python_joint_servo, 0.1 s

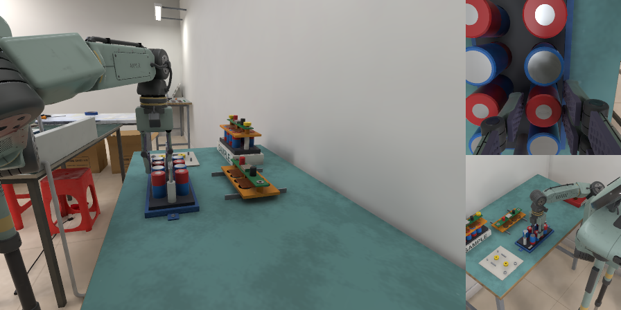R joints 70 110 -64 131 122 -95 -23, 537 16 77, 0 0 -100, -100 0 0, 38. Torso joints 517. Camera 550 -599 284, 29 91 -29, 96 -29 2
arm.servo_j([1.215, 1.919, -1.121, 2.284, 2.127, -1.658, -0.400])
arm.gripper.move(0.038)
torso.move(0.517)

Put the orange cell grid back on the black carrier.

arm.gripper.move(0.041)
